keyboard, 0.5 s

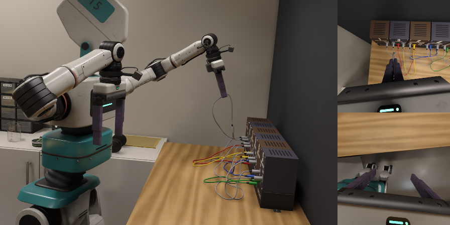R -167 308 1226, 0 100 0, -34 0 -94, 128. L 273 242 1882, 34 94 3, 10 0 -100, 3. Base. Camera 552, 1 18 98, 100 -6 0

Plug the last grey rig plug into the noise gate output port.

L> a3 f7 w73 q10 j1 x3
